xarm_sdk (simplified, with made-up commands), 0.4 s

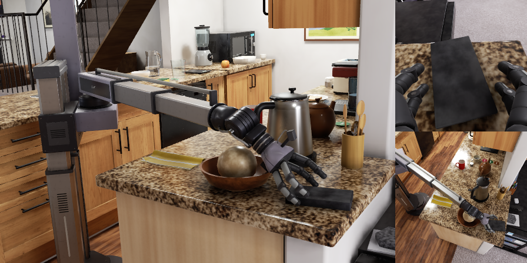R 648 -1137 957, 58 -52 -63, -69 -73 -4, 110, tips 18 -63 146, 18 63 146, -18 63 147, -18 -62 147. Camera 201 -2191 1405, 15 96 -25, 99 -16 -4
arm.set_servo_cartesian([647.8, -1137.3, 956.5, -176.3, -51.1, -46.3])
arm.set_gripper_position(740)
arm.move_thumb(18.4, -62.7, 146.5)
arm.move_index(18.4, 63.1, 146.5)
arm.move_middle(-18.4, 62.9, 146.7)
arm.move_ring(-18.4, -62.3, 146.8)

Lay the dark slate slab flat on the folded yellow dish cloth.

arm.set_servo_cartesian([646.9, -1134.3, 951.3, -179.4, -49.5, -42.8])
arm.set_gripper_position(681)
arm.move_thumb(18.4, -55.7, 146.5)
arm.move_index(18.4, 57.1, 146.5)
arm.move_middle(-18.4, 57.9, 146.7)
arm.move_ring(-18.4, -57.3, 146.8)
